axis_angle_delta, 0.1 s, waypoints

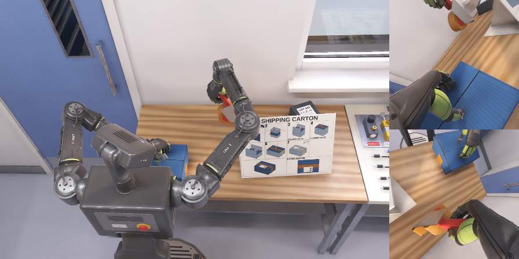R 602 -313 1095, 33 -45 -83, -19 83 -53, 17, tips 15 32 124, 21 64 125, 4 64 125, -13 59 122, -28 60 109. L 375 -33 941, 1 0 -100, -91 41 -1, 59, tips 14 -9 124, 21 -83 125, 4 -82 125, -13 -85 122, -28 -87 109. Base. Camera -544 -336 2331, 61 9 -79, 6 -100 -7

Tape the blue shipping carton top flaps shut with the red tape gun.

right position: -2.2 1.2 2.1; rotation: 0.94 0.06 -0.33 10.2; gripper: 0.1; thumb: 0.1 2.5 -1.0; index: -0.1 -1.8 -0.7; middle: 0.0 -0.8 -0.3; ring: 0.0 0.2 0.0; little: 0.0 0.1 0.0
left position: -0.1 0.1 -0.3; rotation: 0.56 -0.19 -0.81 0.7; thumb: 0.1 -0.2 0.1; index: 0.0 -0.1 0.0; middle: 0.0 -0.1 0.0; ring: 0.0 0.0 0.0; little: 0.0 0.1 0.0
base: 0.0 0.0 0.0
